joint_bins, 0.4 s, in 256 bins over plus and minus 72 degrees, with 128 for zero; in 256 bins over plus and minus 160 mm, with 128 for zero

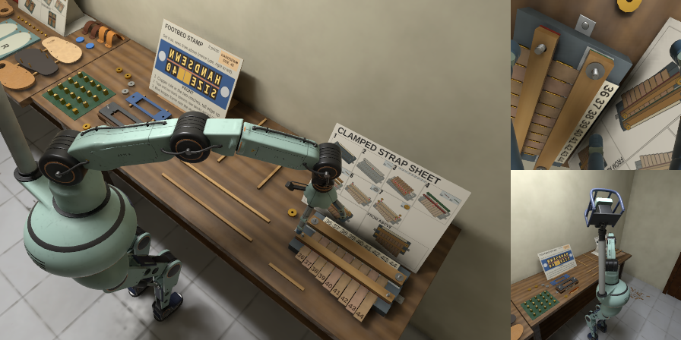R joints 56 63 37 7 75 -54, 374 -583 919, 1 -1 -100, 100 -7 1, 142, tips 0 -82 146, 70 40 146, -70 41 147. Torso joints 268. Base. Camera -238 -841 1954, 47 39 -79, 64 -77 0

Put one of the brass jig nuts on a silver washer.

122 108 168 128 108 131 201 128 141 128 114 121 129 142 120 129 128 128 128 128
